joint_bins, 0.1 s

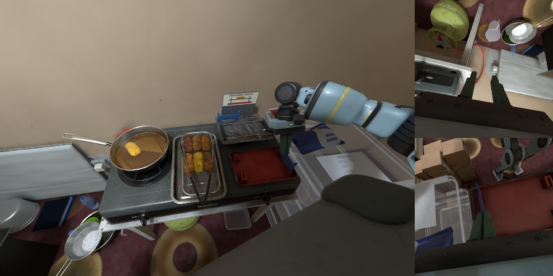R joints 96 66 -68 90 98 -109 39, 419 -429 694, -52 13 -85, 25 97 0, 3. L joints 46 88 -75 136 -31 -43 -79, 350 344 591, 70 -15 -69, 20 98 0, 32. Torso joints 247. Base. Head -24 49. Camera 233 -32 1143, 60 -27 -75, -41 -91 0

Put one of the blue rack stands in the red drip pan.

127 127 128 127 127 129 127 1 128 128 128 128 128 128 128 74 128 128 128 128 128 128
